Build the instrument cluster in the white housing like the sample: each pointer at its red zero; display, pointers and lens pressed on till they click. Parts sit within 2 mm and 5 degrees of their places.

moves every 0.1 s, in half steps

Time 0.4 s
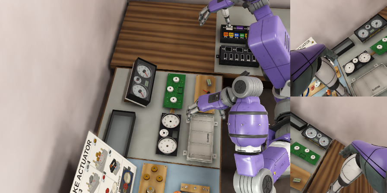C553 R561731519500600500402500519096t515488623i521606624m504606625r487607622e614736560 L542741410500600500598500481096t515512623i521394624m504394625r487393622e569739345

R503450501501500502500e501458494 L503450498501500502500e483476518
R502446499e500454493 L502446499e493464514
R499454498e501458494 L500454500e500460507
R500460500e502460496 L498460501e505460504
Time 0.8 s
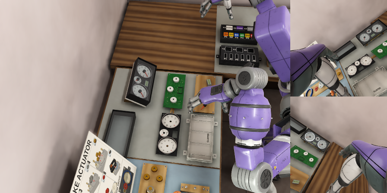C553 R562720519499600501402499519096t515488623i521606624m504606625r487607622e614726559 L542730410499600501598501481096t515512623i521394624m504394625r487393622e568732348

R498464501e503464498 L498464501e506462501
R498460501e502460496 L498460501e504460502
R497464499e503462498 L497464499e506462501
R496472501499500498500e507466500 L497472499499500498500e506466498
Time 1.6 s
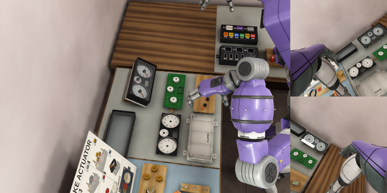C553 R561711519500600500402500519096t515488623i521606624m504606625r487607622e616716558 L541722410500600500598500481096t515512623i521394624m504394625r487393622e569722348

hold
hold
Ri499500500m500495500r500499500
Ri497500500m500471496r500482501 L500500500
Ri495500500m501447477r501452490
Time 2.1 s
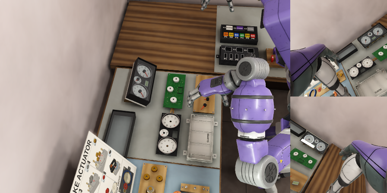C553 R561711519500600500402500519093t515488623i519606624m504586623r488594623e616716558 L541722410500600500598500481096t515512623i521394624m504394625r487393622e569722348

Rm502448460r502438461
Ri497500500m502470456r502458450
Rr502484462
Rm500499489r501498481
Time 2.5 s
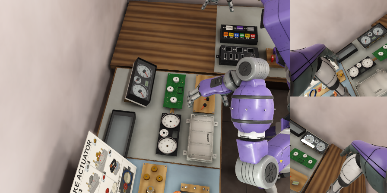C553 R561711519500600500402500519072t515488623i515605624m506544576r490540572e616716558 L541722410500600500598500481096t515512623i521394624m504394625r487393622e569722348

Rm500500497r500500492
R497502499t500502501i500494502 L499502498500502500500
R488518493500504500500t500507501i500488501 L494514492499512503500e515512478
R476540485500508500500t500512501i500486500 L490532481497526507500e536524452
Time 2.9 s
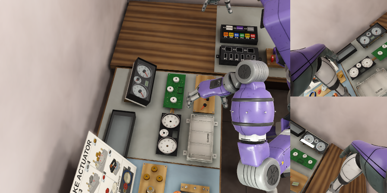C553 R559714518500600500402500521063t515491624i515595626m506544575r490541566e615716558 L541724409498600500597501475096t515512623i521394624m504394625r487393622e570723346

R462562475500512500500t500514501i500489496 L481550467498542511500e551546435
R454576470500516500500i500490488 L474562460499554513500
R447584468500518500500i501488484 L470570455497560514500
R445590467500518500500t500501497i501490487e474518493 L471574452497562514500
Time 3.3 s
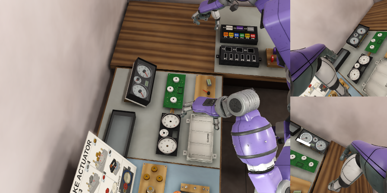C553 R549731512501600500405501532042t515504625i516578611m506544575r490541566e610721557 L535738401489599500579509439096t515512623i521394624m504394625r487393622e582734332

R446590466500518500500t500505493i500497494e471514488 L471574452498562516500
R449586467501518502500t500510485i500498498e463518484 L471572452498562516500
R446588466501518502500t500510484i500498500 L470572451497562517500
R445590467498518501500t500509489 L468572452497562517500
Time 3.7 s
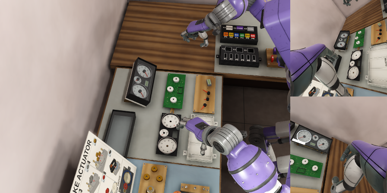C553 R538750505500600500411500545029t516516609i516575608m506544575r490541566e601725554 L528753390479598506542514411096t515512623i521394624m504394625r487393622e597740324

R446590469498518501500t500504502i501493498m500500499r500500499 L470570455497560517500
R446590466500518500500t500499500i500500499 L471568457496558515500
R445590464500518500500t500501498i500499499 L476558463496548512500
R446588466500518500500t501510495i501492498m500499498r500500498 L482540473498534508500
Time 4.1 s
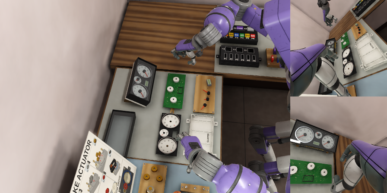C553 R526769497501600500417501557025t516518608i517572606m506544574r490541565e590732546 L522766382473596513505515401096t515512623i521394624m504394625r487393622e598743324

R447590468501518502500t502519494i503483494m500500497r500500497 L491522487499520506500
R447588468501518502500t500499499i499504501m500500501r500500501
R451590470499516503500
R456586474498514501500i498512504m500500502
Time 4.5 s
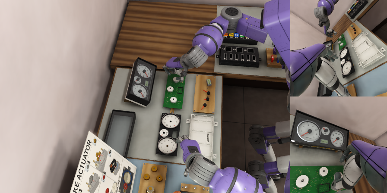C553 R515788491500600500425500566021t516522606i517572607m506544574r490541566e581741536 L522768381473595514499514401096t515512623i521394624m504394625r487393622e596744324

R472574483500510500500m500500501 L500500500
R487558492
R496532498
hold
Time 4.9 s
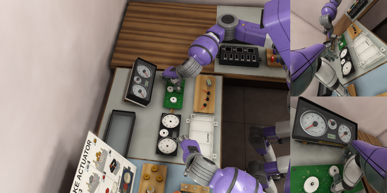C553 R512799489501600500427500569024t516520606i516574608m506544574r490541566e578747531 L522768381473595514499514401096t515512623i521394624m504394625r487393622e596744324

R500500500
hold
hold
R500514500
R502528499498502501500
